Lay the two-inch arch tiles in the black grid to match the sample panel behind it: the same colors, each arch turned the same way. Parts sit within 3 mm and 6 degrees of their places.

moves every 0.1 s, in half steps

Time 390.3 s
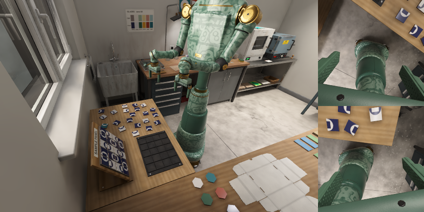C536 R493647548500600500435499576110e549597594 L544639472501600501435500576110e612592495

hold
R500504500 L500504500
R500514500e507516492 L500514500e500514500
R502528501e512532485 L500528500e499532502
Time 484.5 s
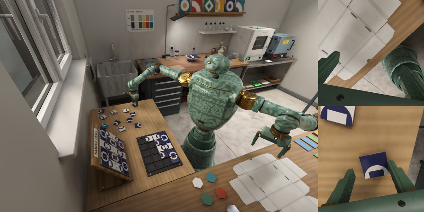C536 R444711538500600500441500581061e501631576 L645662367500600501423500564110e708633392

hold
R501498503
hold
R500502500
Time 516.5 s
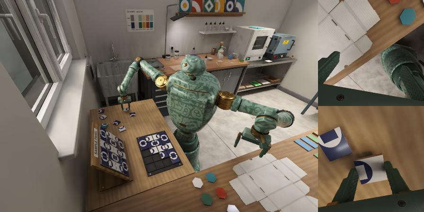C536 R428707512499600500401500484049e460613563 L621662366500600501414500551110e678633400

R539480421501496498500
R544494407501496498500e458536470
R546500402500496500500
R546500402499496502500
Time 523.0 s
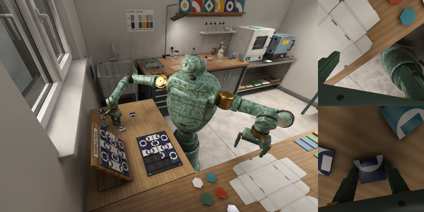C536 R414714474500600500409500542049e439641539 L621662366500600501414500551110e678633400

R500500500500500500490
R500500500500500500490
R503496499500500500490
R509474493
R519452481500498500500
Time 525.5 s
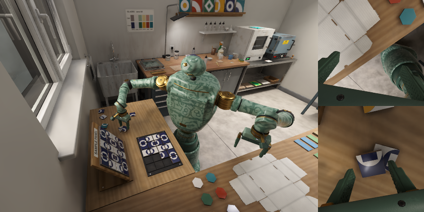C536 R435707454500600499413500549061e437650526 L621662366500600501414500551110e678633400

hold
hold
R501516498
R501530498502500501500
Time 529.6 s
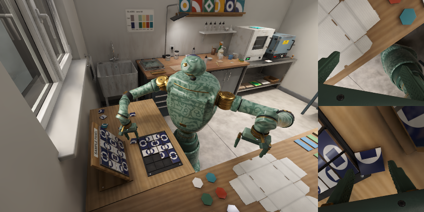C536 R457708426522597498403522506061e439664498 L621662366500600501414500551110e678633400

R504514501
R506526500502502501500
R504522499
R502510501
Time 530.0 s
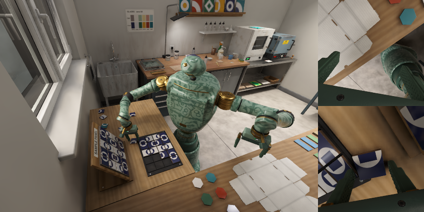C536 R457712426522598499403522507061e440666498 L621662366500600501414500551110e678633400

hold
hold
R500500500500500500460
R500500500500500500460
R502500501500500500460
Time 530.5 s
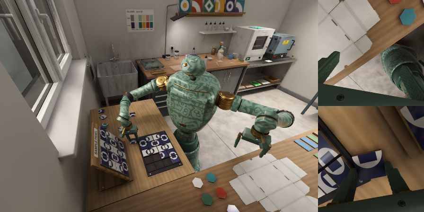C536 R457713426522598499403522507049e440666498 L621662366500600501414500551110e678633400

R502498501500500500490
R502494501500498500490
R501474498499494502490
R505454493500488506500e496484482
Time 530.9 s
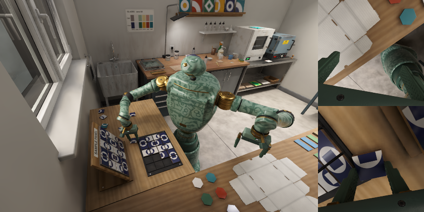C536 R458710426521598499402521505049e440665497 L621662366500600501414500551110e678633400

R524464468499484508500
R544486443500482511500
R553498430500482511500
R556500427499482510500
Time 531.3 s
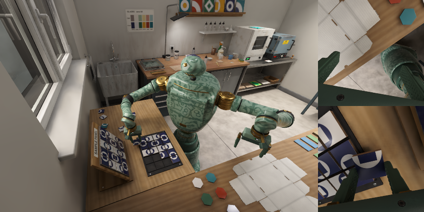C536 R465706415514599502401514492049e443664484 L621662366500600501414500551110e678633400

R556500427497482509500
R556498427496482511500e548506420
R556498427496482511500
R554500426497482509500
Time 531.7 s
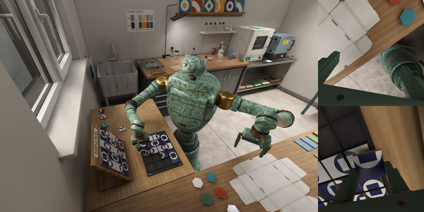C536 R478706399506600502403507479049e453664465 L621662366501600501414500551110e678632400

R550508433497480509500
R541516445495482509500
R524512468495490507500
hold
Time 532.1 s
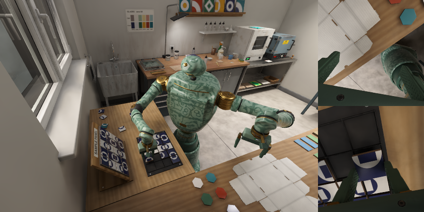C536 R486708387500600501406500467049e463665454 L621662366500600501414500551110e678633400

hold
hold
hold
hold
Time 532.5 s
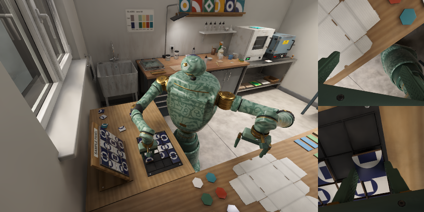C536 R486708387500600500406500467049e463665455 L621662366500600501414500551110e678633400

R500512500
R500524500
R499522502
R500510500500500500512
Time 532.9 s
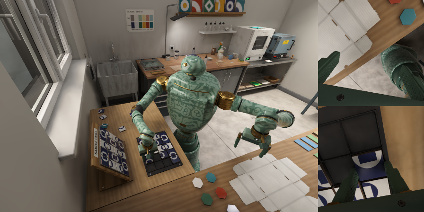C536 R486713387500600500405500467050e464667455 L621662366500600501414500551110e678633400

hold
hold
R501500503
R499496504
R493480514
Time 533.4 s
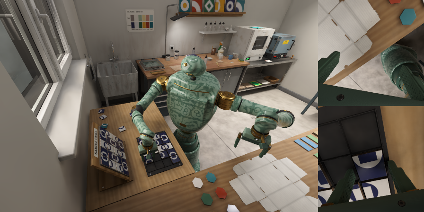C536 R486713387500600501405500467061e464667455 L621662366500600501414500551110e678633400

R484466533498502499500
R468472561500504500500e448496549
R454488586500504500500e440504572
R447498596e438502590
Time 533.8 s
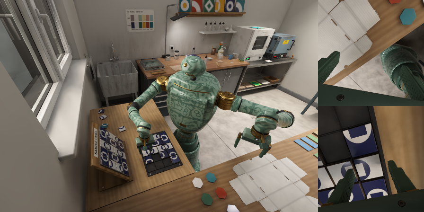C536 R480707399499600499405499469061e454666465 L621662366500600501414500551110e678633400

R443498599503504499500e442498596
R441500600503504499500
R439502599503504499500
R435500598
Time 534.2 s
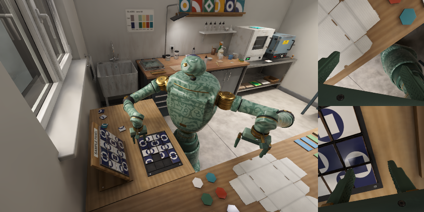C536 R467707420500600500404500472061e442665487 L621662366500600501414500551110e678633400

R434500595502504501500
R432500595500504500500
R431500592500504500500e489478609
R429500591502504501500
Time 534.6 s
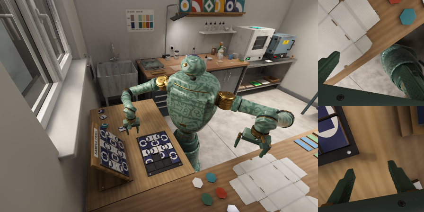C536 R452707440500600499403500474061e437661511 L621662366500600501414500551110e678633400

R428500589502504501500
R427500586
R425500586501504498500
R422500582
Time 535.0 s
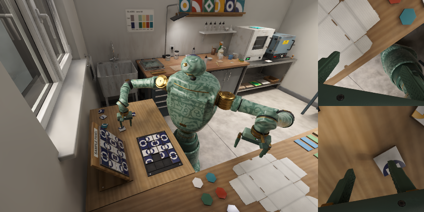C536 R436708459500600500403500477061e438650532 L621662366500600501414500551110e678633400

R420498580500504500500
R420498580
R418500579502504501500
R417500577502504501500
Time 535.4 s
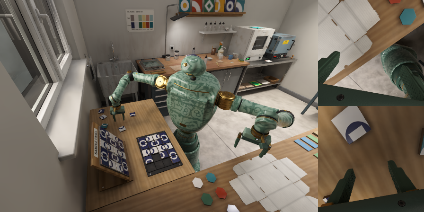C536 R418707477500600500402500479061e441636543 L621662366500600501414500551110e678633400

R414500573499504502500
R412500573
R413500571500502500500
R411500570502504501500
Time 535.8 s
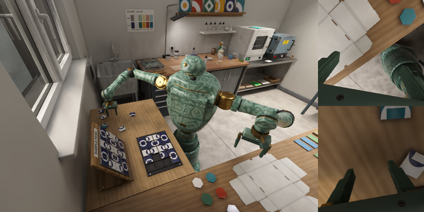C536 R399707492500600499402500482061e443631546 L621662366500600501414500551110e678633400

R408500567
R407500564501502503500
R408502561499504502500
R415510552
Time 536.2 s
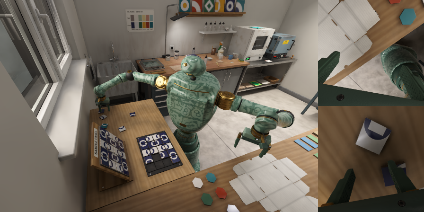C536 R379707507500600499401500484061e441638542 L621662366500600501414500551110e678633400

R428520542502504501500
R460518524
hold
hold
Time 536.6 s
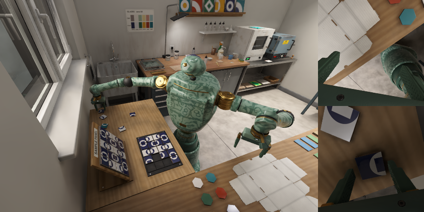C536 R369710513500600500401500486061e438647533 L620662366500600501414500551110e678633400

hold
R500512500500496500500
R500522500500494500500
R501518498
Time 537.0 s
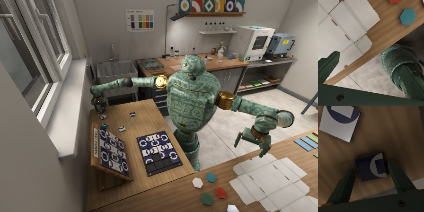C536 R369713513500600500401500484061e438648533 L621662366500600501414500551110e678633400

R501508498
hold
hold
R500498500500498500460
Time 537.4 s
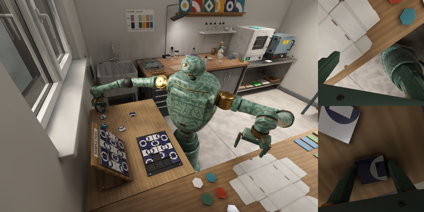C536 R369714513500600500401500483061e438648533 L621662366500600501414500551110e678633400

R500498500500498500460
R500500500500500500460
R502500501500500500490
R503494499500502500490
R509474493500508500490
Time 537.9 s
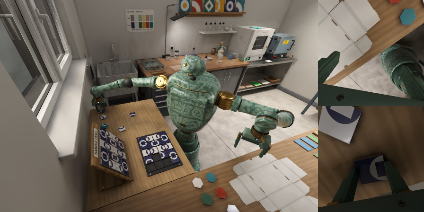C536 R369713512500600500401500483049e438648533 L621662366500600501414500551110e678633400

R519452483499512502500
R543460462500516500500
R566482441498522499500
R578496430499522497500
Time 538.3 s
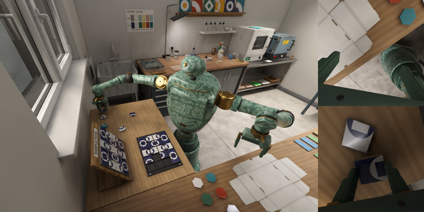C536 R378706504499600500400499496049e440640540 L621662366500600501414500551110e678633400

R581498427499522497500
R581500427499522497500
R580500425499522497500
R578498424498522499500
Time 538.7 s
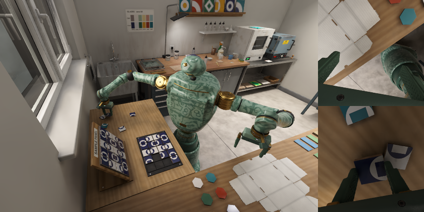C536 R395706489499600500401499512049e441636543 L621662366500600501414500551110e678633400

R578498424500522500500
R576498425501522498500
R576498423499522497500
R576500423498522499500e489538464
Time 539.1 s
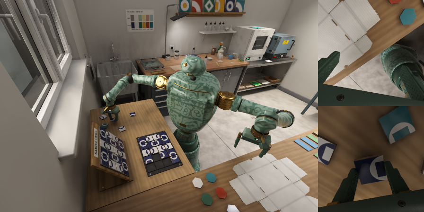C536 R412706472500600500404500529049e439643538 L621662366500600501414500551110e678633400

R575498423500522500500e488540455
R575498423500522500500
R575500423500522500500
R575498423498522499500
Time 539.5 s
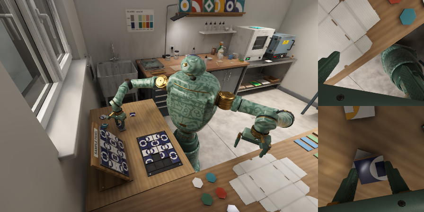C536 R428706455499600500410499544049e437652527 L621662366500600501414500551110e678633400

R573498422498524499500
R573498422501524498500
R573498422501522498500
R571498421498522499500
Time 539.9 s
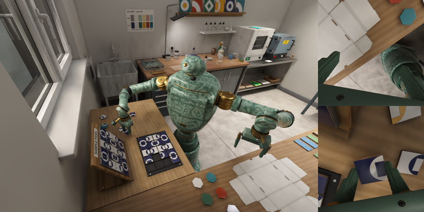C536 R444706438500600500419500559049e437659509 L621662366500600501414500551110e678633400

R569500421498522499500
R570500419500522500500
R570498419500522500500
R568498418498522499500e529510408
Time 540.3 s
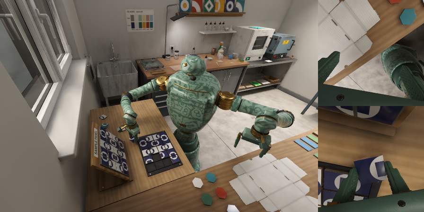C536 R459706420500600501430499572049e440661489 L621662366501600501414500551110e678633400

R566498417498522499500e537510409
R565498415498522499500e543502409
R563498414497522501500e547498411
R561498413497522501500e555496413
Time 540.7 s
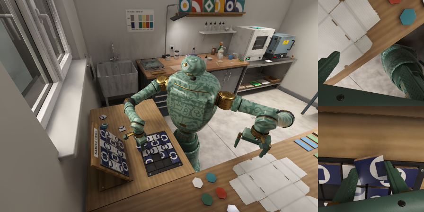C536 R474706402500600500443500582049e449662469 L621662366501600501414500551110e678633400

R559500413498522499500e562494416
R557498412498522499500e570490419
R555500411498522499500
R547508417498522499500
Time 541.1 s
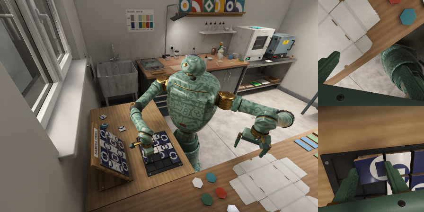C536 R486706382500600501458499591049e465659450 L621662366501600501414500551110e678633400

R538514431498520499500
R521510461497512501500
R505504487
hold
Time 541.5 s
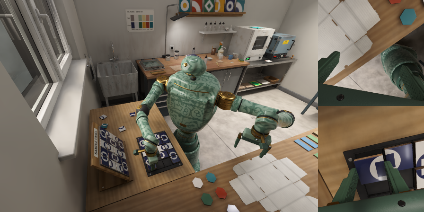C536 R492708372499600500466500594049e475657443 L621662366500600501414500551110e678633400

R497500501
R499500502
R497510501
R495518502
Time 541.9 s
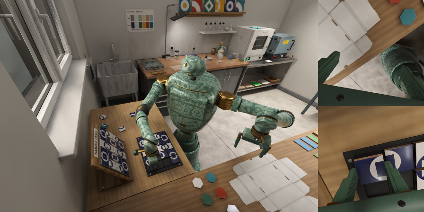C536 R491709373500600500466500594049e475658443 L621662366500600501414500551110e678633400

R497516501
R499510502500502500512
hold
R499500502500500500500
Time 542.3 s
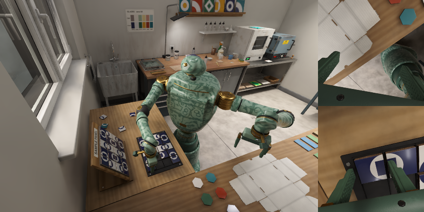C536 R491712373500600500467500594061e476659443 L621662366500600501414500551110e678633400

hold
R498496506
R490480528500496500500
R480466555500492500500
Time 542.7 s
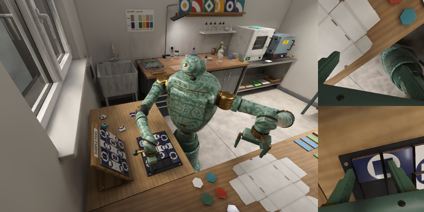C536 R490710375500600500466500594061e472659445 L621662366500600501414500551110e678633400

R469474580500488500500
R459492596500486500500
R451500601501486498500
R445500601503486499500
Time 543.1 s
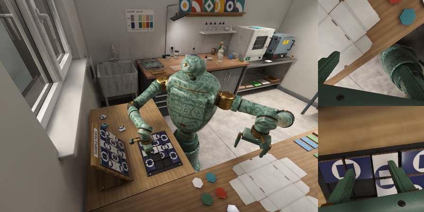C536 R481707394500600499457501590061e455661461 L621662366500600501414500551110e678633400

R439500599503486499500e439508593
R436500596503486499500e448508598
R432500595502486501500e454500598
R428498593502486501500e460494600
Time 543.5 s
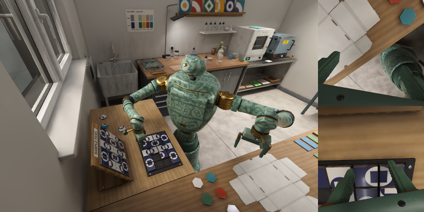C536 R468707414499600499448501585061e443662482 L621662366500600501414500551110e678633400

R425500590503486499500e468492601
R424500587501484498500e476488602
R423500585500484500500e483484600
R419500584502486501500e489482596
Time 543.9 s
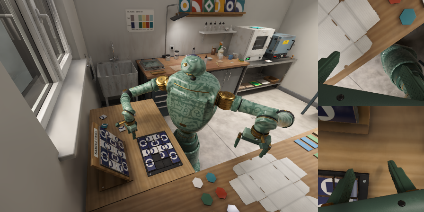C536 R451707433500600499438501579061e437660504 L621662366500600501414500551110e678633400

R418500581502488501500e494474589
R417500578500486500500
R417500578500486500500
R415500576502486501500
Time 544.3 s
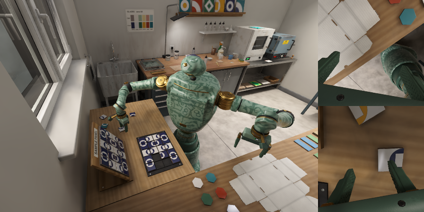C536 R433707451500600499431501572061e437653523 L621662366500600501414500551110e678633400

R414500573502486501500
R414500573500486500500
R412500573500486500500
R410500572499486502500
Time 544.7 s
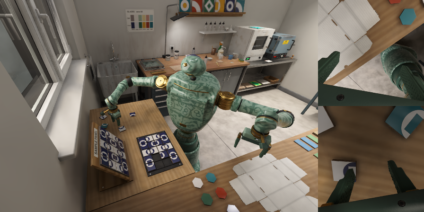C536 R414707467501600500423501564061e438646534 L621662366500600501414500551110e678633400

R411500570499486502500
R412500568500486500500
R410500568500486500500
R411502566501486503500
